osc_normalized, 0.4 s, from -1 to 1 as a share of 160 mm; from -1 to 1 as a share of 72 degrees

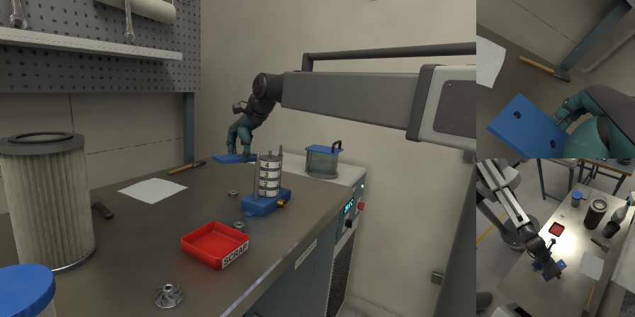R 862 -262 110, -1 1 -100, 96 -29 -1, 51, tips 15 14 122, 24 80 123, 7 79 123, -7 29 64, -17 31 57. Base. Camera 330 340 319, 64 -72 -26, -74 -67 4

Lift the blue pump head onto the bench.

[0.151, -0.022, -0.410, -0.004, 0.001, -0.099, 0.23, 0.000, -0.006, 0.003, -0.001, 0.007, 0.005, -0.001, 0.008, 0.003, 0.000, 0.000, 0.000, 0.000, 0.000, 0.000, 0.000, 0.000, 0.000]
